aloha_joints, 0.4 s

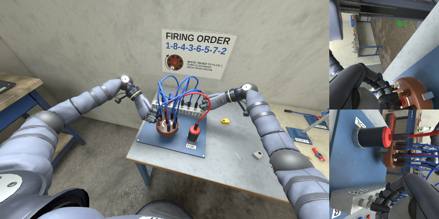R joints 54 17 -35 55 88 -82 -135, 662 -75 128, 53 47 -70, -70 71 -6, 10, tips 13 31 124, 24 56 125, 6 56 125, -10 42 56, -22 42 51. L joints 53 48 -57 88 120 -84 -143, 491 150 154, 29 -65 -70, 93 37 4, 10, tips 14 -32 124, 25 -56 125, 7 -56 126, -10 -43 55, -22 -42 51. Torso joints 708. Base. Camera 126 19 638, 65 16 -74, 24 -97 0
[0.933, 0.832, -0.994, 1.540, 2.086, -1.474, -2.497, 0.10, 0.014, -0.032, 0.124, 0.025, -0.056, 0.125, 0.007, -0.056, 0.126, -0.010, -0.043, 0.055, -0.022, -0.042, 0.051, 0.942, 0.289, -0.603, 0.953, 1.537, -1.424, -2.359, 0.10, 0.013, 0.031, 0.124, 0.024, 0.056, 0.125, 0.006, 0.056, 0.125, -0.010, 0.042, 0.056, -0.022, 0.042, 0.051, 0.708, 0.000, 0.000, 0.000]

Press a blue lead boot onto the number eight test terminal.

[0.939, 0.831, -0.991, 1.543, 2.090, -1.479, -2.488, 0.00, 0.017, -0.051, 0.119, 0.022, -0.046, 0.122, 0.005, -0.046, 0.120, -0.010, -0.043, 0.055, -0.021, -0.041, 0.051, 0.944, 0.284, -0.603, 0.939, 1.537, -1.423, -2.366, 0.00, 0.017, 0.051, 0.118, 0.022, 0.047, 0.123, 0.005, 0.049, 0.121, -0.011, 0.042, 0.056, -0.022, 0.042, 0.051, 0.708, 0.000, 0.000, 0.000]
